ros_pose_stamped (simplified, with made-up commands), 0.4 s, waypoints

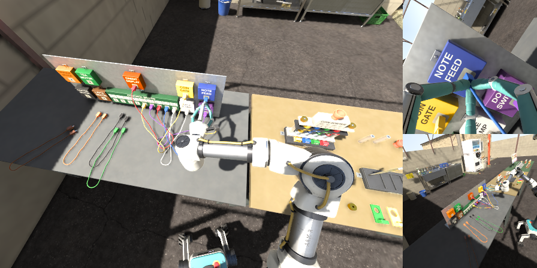R 835 -110 202, 92 -34 -17, -16 5 -99, 2, tips 0 -6 199, 6 5 199, -6 5 200. Base. Camera 399 -15 751, 46 -8 -89, -18 -98 0
pose: {position: {x: 0.8353, y: -0.1099, z: 0.2016}, orientation: {x: -0.438, y: 0.628, z: -0.530, w: 0.365}}
gripper: {position: 0.0021}
thumb: {thumb_x: 0.0000, thumb_y: -0.0061, thumb_z: 0.1993}
index: {index_x: 0.0062, index_y: 0.0051, index_z: 0.1994}
middle: {middle_x: -0.0063, middle_y: 0.0052, middle_z: 0.1997}
base: {forward: 0.0000, left: 0.0000, turn_left: 0.000}

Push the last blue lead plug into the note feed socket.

pose: {position: {x: 0.8503, y: -0.1182, z: 0.2012}, orientation: {x: -0.437, y: 0.628, z: -0.530, w: 0.365}}
gripper: {position: 0.0060}
thumb: {thumb_x: 0.0000, thumb_y: 0.0059, thumb_z: 0.1950}
index: {index_x: -0.0087, index_y: -0.0052, index_z: 0.1926}
middle: {middle_x: 0.0106, middle_y: -0.0061, middle_z: 0.1928}
base: {forward: 0.0000, left: 0.0001, turn_left: 0.000}
